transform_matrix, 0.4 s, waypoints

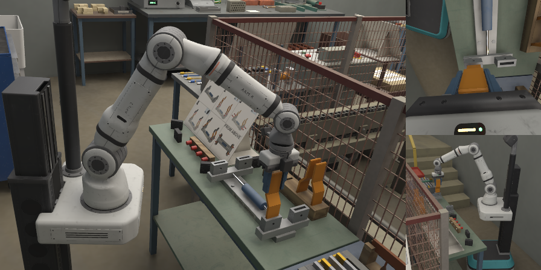R 572 -111 1012, 1 -3 -100, 92 39 0, 45. Base. Camera 236 -1028 1657, 10 88 -46, 99 -7 9
matrix: -0.388 0.922 0.010 0.572 0.921 0.388 -0.030 -0.111 -0.031 -0.002 -1.000 1.012; gripper: 0.045
base: 0.000 0.000 0.000

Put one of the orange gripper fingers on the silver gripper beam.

matrix: -0.387 0.922 0.010 0.572 0.922 0.387 -0.029 -0.111 -0.030 -0.002 -1.000 1.012; gripper: 0.064
